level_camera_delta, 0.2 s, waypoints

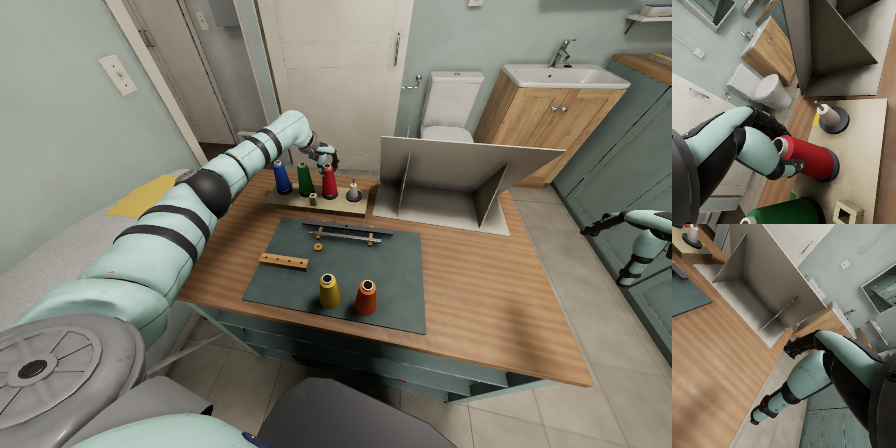R 425 326 208, 0 100 0, 21 0 98, 81, tips 13 -10 103, 18 89 104, 3 90 105. L -46 431 623, 0 100 0, -72 0 -70, 30, tips 13 -18 104, 18 -60 105, 3 -61 105. Base. Camera 559, -4 74 67, 100 5 0

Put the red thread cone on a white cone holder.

R500500500500500500500t500500500 L499501500500500500501t500501500i500499500m500499500 B500500500
